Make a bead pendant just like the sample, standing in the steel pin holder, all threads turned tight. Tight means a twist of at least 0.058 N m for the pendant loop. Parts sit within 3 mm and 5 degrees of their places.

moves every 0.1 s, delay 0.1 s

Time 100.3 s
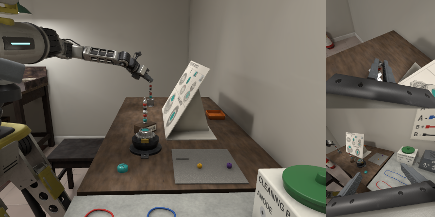C515 R452511321571538559566491426110e374550298 L484553577559558556569500427013e381509537

hold
hold
L500503500
L500506500
L500507500
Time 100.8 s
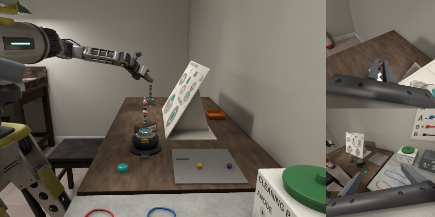C515 R452511321571538559566491426110e374550298 L484553576559558556569500427013e381509537

L500505499
L500503500
L500503500
hold
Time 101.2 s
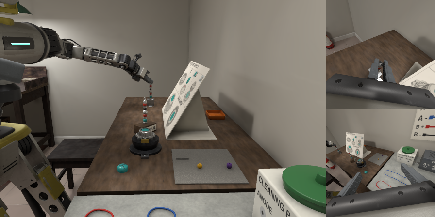C515 R452511321571538559566491426110e374550298 L484555576559557556569500427013e381509537

hold
L500502500499500501515
L500501500498499500500
L500500500490493497500
L500499500481485493500
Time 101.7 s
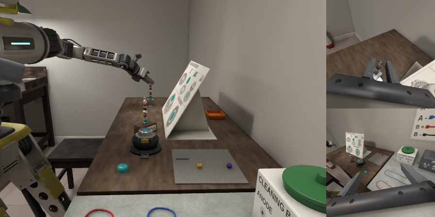C515 R452511321571538559566491426110e374550298 L484555576559558556569499428028e381509537

L500500500473478491500e509505501
L499501499468472490500
L499501499467469491500
L500501499469468492500
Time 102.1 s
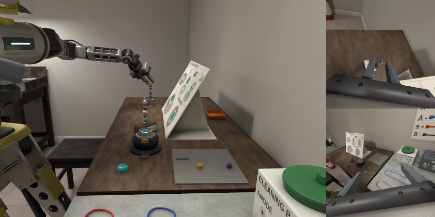C515 R452511321571538559566491426110e374550298 L484555576551571549585468458028e385510538

L500501499471466494500
L499501499472464495500
L499501499474463496500
L499501500475462498500
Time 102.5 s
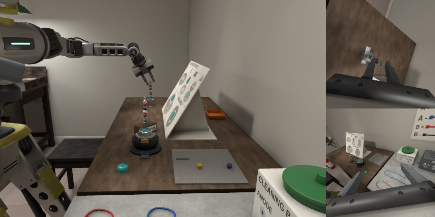C515 R452511321571538559566491426110e374550298 L484556576537586535586454522028e393508539

L499501500477460500500
L500501499479459501500
L500501499481459503500
L499501500482458504500
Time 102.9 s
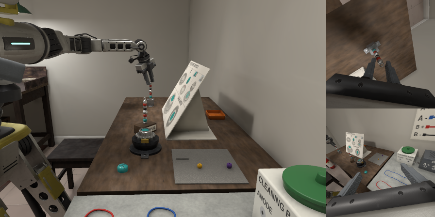C515 R452511321571538559566491426110e374550298 L484556575521595521554471579028e404503538

L499501500484458506500
L500501500487461507500
L500501500491470506500
L500500500495481504500
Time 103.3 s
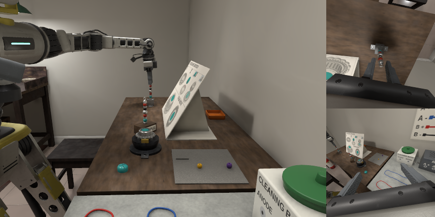C515 R452511321571538559566491426110e374550298 L483557575505600505498495600028e419499535

L499500500498490503500
L500500500499495502500
hold
L500500501
